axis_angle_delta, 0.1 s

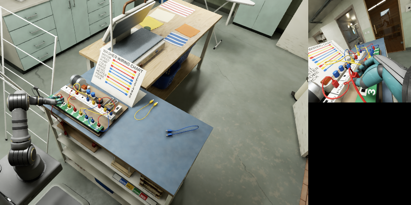R 489 210 1013, 93 -3 -38, -3 -100 1, 12, tips 12 25 105, 17 49 106, 4 50 105. Base. Camera -134 -741 2156, 62 27 -73, 51 -85 12

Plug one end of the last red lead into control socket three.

position: 0.0 0.0 -0.4; rotation: 0.39 -0.57 -0.72 0.7; gripper: 0.0; thumb: 0.2 1.5 -0.4; index: -0.1 -1.0 -0.4; middle: 0.0 -0.5 -0.2
base: 0.0 0.0 0.0
